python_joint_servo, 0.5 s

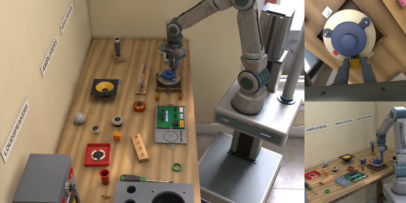R joints 102 11 18 120 -5 49 111, 87 -397 86, -1 0 -100, -21 -98 1, 23. Torso joints 395. Base. Camera 1470 295 1153, -66 -39 -64, -51 86 0
arm.servo_j([1.788, 0.198, 0.320, 2.101, -0.091, 0.850, 1.937])
arm.gripper.move(0.023)
torso.move(0.395)
base.move(0.000, 0.000, 0.000)

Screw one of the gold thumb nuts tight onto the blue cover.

arm.servo_j([1.712, 0.190, 0.232, 2.104, -0.060, 0.843, 2.375])
arm.gripper.move(0.013)
